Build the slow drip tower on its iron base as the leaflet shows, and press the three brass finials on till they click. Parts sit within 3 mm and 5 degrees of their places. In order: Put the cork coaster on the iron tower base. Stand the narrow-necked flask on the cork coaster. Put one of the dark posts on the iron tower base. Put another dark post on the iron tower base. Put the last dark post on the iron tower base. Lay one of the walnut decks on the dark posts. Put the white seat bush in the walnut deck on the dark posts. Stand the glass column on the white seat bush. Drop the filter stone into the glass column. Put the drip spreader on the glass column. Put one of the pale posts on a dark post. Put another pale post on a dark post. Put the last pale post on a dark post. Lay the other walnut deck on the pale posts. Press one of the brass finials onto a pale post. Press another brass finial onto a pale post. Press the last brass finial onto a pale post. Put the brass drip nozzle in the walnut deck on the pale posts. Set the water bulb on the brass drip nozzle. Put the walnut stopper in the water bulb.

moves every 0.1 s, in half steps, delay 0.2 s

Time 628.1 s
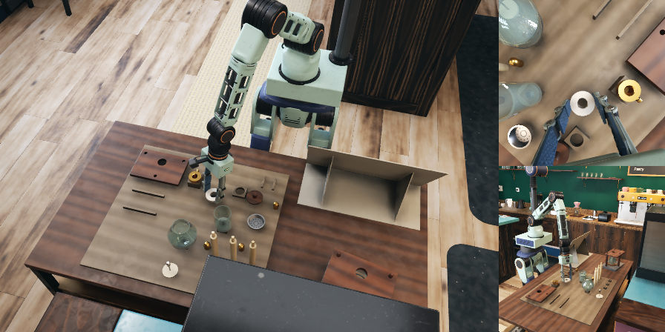C551 R477796465488599488435501576052e517650501

R559432451500488500500
R568440445500486500500
R570446442500486500500
R570448442500486500500
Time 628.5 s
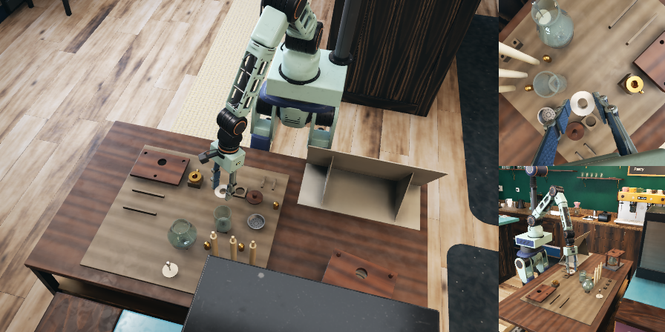C551 R489781455489598487428501570052e531641503

R573446441500486500500
R572448443500486500500
R574450440500486500500
R575456438500486500500
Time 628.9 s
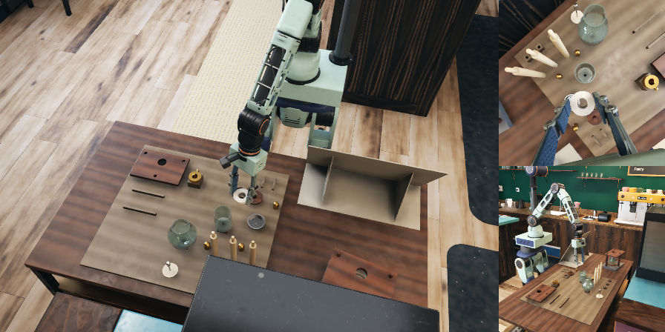C551 R505769443490598486421501561052e543637505

R575460438500484500500
R579462436500484500500
R580468434498484499500
R583476434498484499500
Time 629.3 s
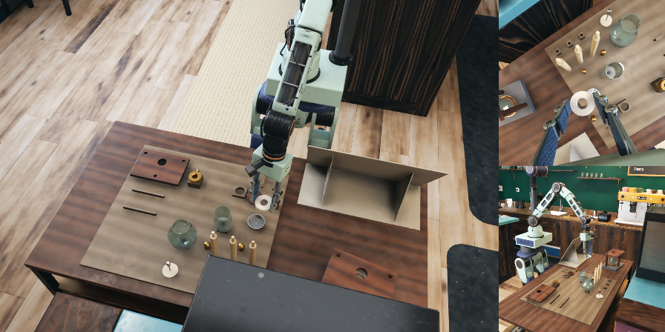C551 R522760429491598485415500552052e552637505

R583480434500486500500
R583486434500486500500
R583494434498486499500
R582500433498486499500e536538467
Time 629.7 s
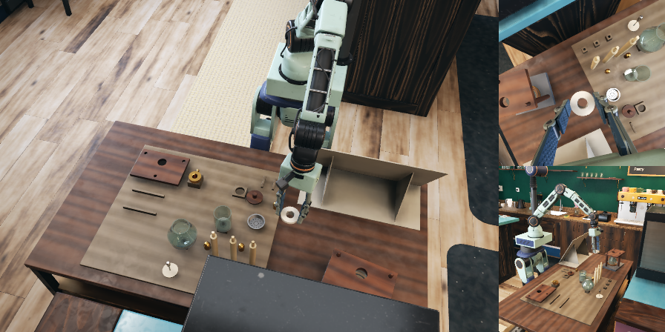C551 R541755415493599485409500542052e558641500

R584506432498486499500e535546464
R584512432497486500500
R584514432497484500500
R583514434498486499500
